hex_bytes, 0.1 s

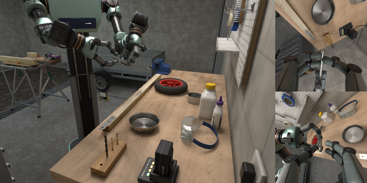R -104 164 786, 77 48 42, -15 78 -61, 19, tips 0 -19 145, 12 18 147, -12 18 147. L -48 204 815, -25 81 -53, 60 -30 -74, 0, tips 0 11 129, 12 -6 130, -12 -7 130. Camera 1390, 0 38 92, 100 0 0

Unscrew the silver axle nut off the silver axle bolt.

8008008007FE7D9AC2D74800800800800800800800800800800800800800800800FF5800800800800800800800800800
